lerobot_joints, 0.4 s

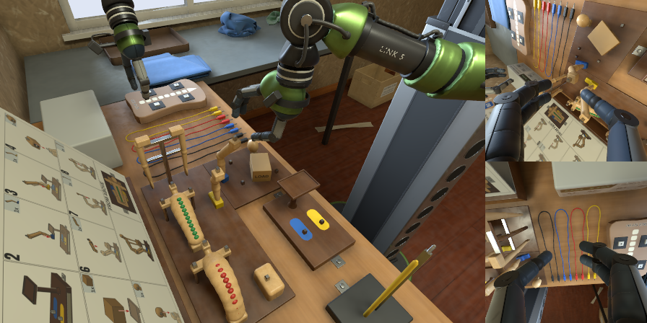R joints 14 36 53 38 -104 72, 645 -299 206, 0 0 -100, 14 -99 0, 41, tips 0 -30 145, 12 28 146, -12 28 146. L joints -33 2 105 -7 -105 -35, 461 -49 216, 33 -51 -80, -27 76 -60, 44, tips 0 31 146, 12 -30 147, -12 -30 147. Torso joints 816. Base. Camera 669 382 558, -30 -66 -69, -92 40 2
{"right_j1.pos": 14.3, "right_j2.pos": 36.4, "right_j3.pos": 53.1, "right_j4.pos": 37.7, "right_j5.pos": -104.0, "right_j6.pos": 72.2, "right_grip.pos": 32, "right_thumb_x.pos": 0.0, "right_thumb_y.pos": -29.9, "right_thumb_z.pos": 145.4, "right_index_x.pos": 11.5, "right_index_y.pos": 28.0, "right_index_z.pos": 146.4, "right_middle_x.pos": -11.5, "right_middle_y.pos": 28.0, "right_middle_z.pos": 146.4, "left_j1.pos": -32.6, "left_j2.pos": 1.7, "left_j3.pos": 104.5, "left_j4.pos": -7.3, "left_j5.pos": -105.3, "left_j6.pos": -34.7, "left_grip.pos": 35, "left_thumb_x.pos": 0.0, "left_thumb_y.pos": 31.1, "left_thumb_z.pos": 145.6, "left_index_x.pos": 11.5, "left_index_y.pos": -29.9, "left_index_z.pos": 146.8, "left_middle_x.pos": -11.5, "left_middle_y.pos": -29.9, "left_middle_z.pos": 146.8, "t1.pos": 815.9, "forward.pos": 0.0, "left.pos": 0.0, "turn_left.pos": 0.0}

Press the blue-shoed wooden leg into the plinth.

{"right_j1.pos": 14.3, "right_j2.pos": 36.2, "right_j3.pos": 53.5, "right_j4.pos": 37.8, "right_j5.pos": -104.2, "right_j6.pos": 72.3, "right_grip.pos": 32, "right_thumb_x.pos": 0.0, "right_thumb_y.pos": -30.1, "right_thumb_z.pos": 145.2, "right_index_x.pos": 11.5, "right_index_y.pos": 28.4, "right_index_z.pos": 146.4, "right_middle_x.pos": -11.5, "right_middle_y.pos": 28.4, "right_middle_z.pos": 146.4, "left_j1.pos": -32.6, "left_j2.pos": 1.6, "left_j3.pos": 104.6, "left_j4.pos": -7.3, "left_j5.pos": -105.3, "left_j6.pos": -34.7, "left_grip.pos": 35, "left_thumb_x.pos": 0.0, "left_thumb_y.pos": 31.5, "left_thumb_z.pos": 146.0, "left_index_x.pos": 11.5, "left_index_y.pos": -30.3, "left_index_z.pos": 146.9, "left_middle_x.pos": -11.5, "left_middle_y.pos": -30.3, "left_middle_z.pos": 146.9, "t1.pos": 815.8, "forward.pos": 0.5, "left.pos": 0.1, "turn_left.pos": 0.0}
